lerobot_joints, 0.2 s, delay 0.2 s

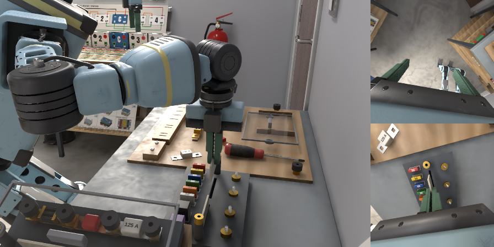R joints 110 92 -74 107 -89 94 -43, 398 -535 896, 0 0 -100, 85 -52 0, 3. L joints 13 120 34 113 121 -90 37, 418 369 1046, 0 0 -100, 0 -100 0, 110. Torso joints 344. Base. Camera 128 -1147 1255, 29 87 -39, 95 -32 0
{"right_j1.pos": 110.1, "right_j2.pos": 91.8, "right_j3.pos": -74.0, "right_j4.pos": 106.9, "right_j5.pos": -88.5, "right_j6.pos": 94.3, "right_j7.pos": -43.4, "right_grip.pos": 2, "left_j1.pos": 12.8, "left_j2.pos": 120.0, "left_j3.pos": 34.4, "left_j4.pos": 112.8, "left_j5.pos": 120.9, "left_j6.pos": -90.0, "left_j7.pos": 36.7, "left_grip.pos": 100, "t1.pos": 343.6, "forward.pos": 0.0, "left.pos": 0.0, "turn_left.pos": 0.0}

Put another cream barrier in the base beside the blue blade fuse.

{"right_j1.pos": 106.5, "right_j2.pos": 92.0, "right_j3.pos": -76.4, "right_j4.pos": 107.3, "right_j5.pos": -90.2, "right_j6.pos": 88.4, "right_j7.pos": -43.2, "right_grip.pos": 0, "left_j1.pos": 12.8, "left_j2.pos": 120.0, "left_j3.pos": 34.4, "left_j4.pos": 112.8, "left_j5.pos": 120.9, "left_j6.pos": -90.0, "left_j7.pos": 36.7, "left_grip.pos": 100, "t1.pos": 343.6, "forward.pos": 0.0, "left.pos": 0.0, "turn_left.pos": 0.0}
